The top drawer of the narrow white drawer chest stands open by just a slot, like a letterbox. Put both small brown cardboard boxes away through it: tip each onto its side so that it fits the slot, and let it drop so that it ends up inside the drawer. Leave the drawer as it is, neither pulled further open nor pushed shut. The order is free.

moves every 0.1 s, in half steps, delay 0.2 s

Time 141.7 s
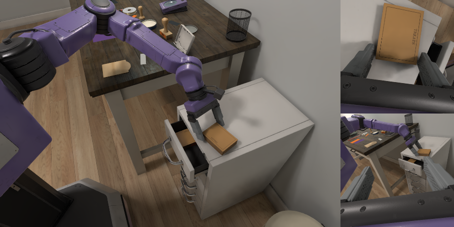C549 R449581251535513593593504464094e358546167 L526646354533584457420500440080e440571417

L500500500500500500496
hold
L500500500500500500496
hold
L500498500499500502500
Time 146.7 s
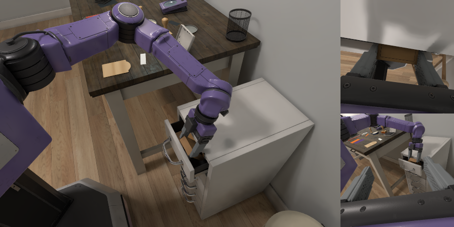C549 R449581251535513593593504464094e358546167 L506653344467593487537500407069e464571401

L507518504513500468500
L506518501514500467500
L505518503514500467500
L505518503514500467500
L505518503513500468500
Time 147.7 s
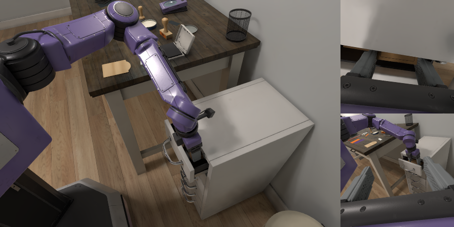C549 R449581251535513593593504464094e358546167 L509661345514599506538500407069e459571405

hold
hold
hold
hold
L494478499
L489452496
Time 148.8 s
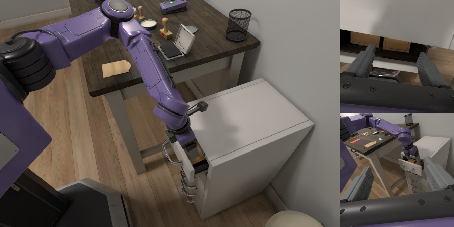C549 R449581251535513593593504464094e358546167 L507650344523597509538500407078e455570408

L477406492
L482422492
L485440494
L492464498
hold
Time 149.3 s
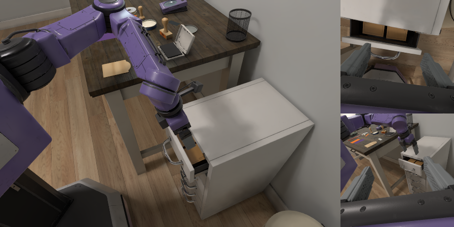C549 R449581251535513593593504464094e358546167 L502630342524597509538499407094e450568411

hold
hold
hold
hold
hold
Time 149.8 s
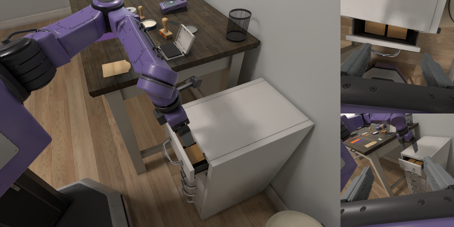C549 R449581251535513593593504464094e358546167 L501627342523597509538500407094e450567412

hold
hold
hold
hold
hold
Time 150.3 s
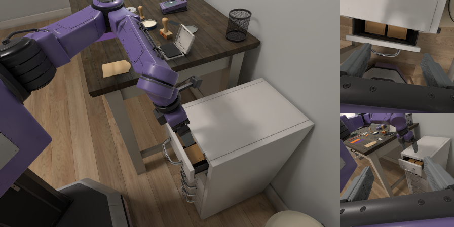C549 R449581251535513593593504464094e358546167 L501627342523597509538500407094e450567412

done
